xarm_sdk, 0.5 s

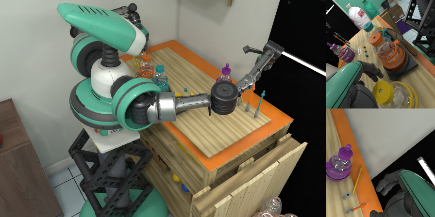R 672 -234 1112, 0 0 -100, 76 65 0, 40, tips 15 20 125, 24 74 126, 6 74 125, -10 40 66, -22 39 59. L 412 431 1031, 0 0 -100, 0 100 0, 68, tips 15 -5 124, 24 -88 126, 6 -88 125, -10 -40 66, -21 -39 60. Base. Camera -330 -858 1848, 44 61 -66, 82 -57 2
right.set_servo_cartesian([672.2, -233.9, 1112.0, 179.7, 0.0, 130.3])
right.set_gripper_position(350)
right.move_thumb(14.8, 19.6, 124.7)
right.move_index(23.7, 74.1, 125.6)
right.move_middle(6.2, 74.2, 125.4)
right.move_ring(-9.6, 40.3, 65.7)
right.move_little(-21.5, 39.2, 59.5)
left.set_servo_cartesian([412.3, 431.1, 1030.5, 179.9, -0.1, 179.9])
left.set_gripper_position(601)
left.move_thumb(14.9, -5.4, 124.3)
left.move_index(23.7, -88.4, 125.6)
left.move_middle(5.8, -88.0, 125.1)
left.move_ring(-10.1, -40.3, 66.3)
left.move_little(-20.9, -38.9, 59.5)
base.move(0.0, 0.0, 0.0)

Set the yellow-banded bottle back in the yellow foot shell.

right.set_servo_cartesian([672.1, -233.8, 1112.1, 179.7, 0.0, 130.3])
right.set_gripper_position(348)
right.move_thumb(14.9, 19.5, 125.0)
right.move_middle(6.2, 74.2, 125.8)
right.move_ring(-9.7, 39.5, 65.0)
right.move_little(-21.5, 39.4, 59.8)
left.set_servo_cartesian([412.4, 431.0, 1030.8, 179.9, -0.1, 179.9])
left.set_gripper_position(450)
left.move_thumb(15.0, -13.8, 124.3)
left.move_index(23.7, -81.3, 125.6)
left.move_middle(6.8, -78.1, 125.1)
left.move_ring(-10.3, -40.4, 65.6)
left.move_little(-21.4, -39.0, 59.6)
base.move(0.1, 0.0, 0.0)
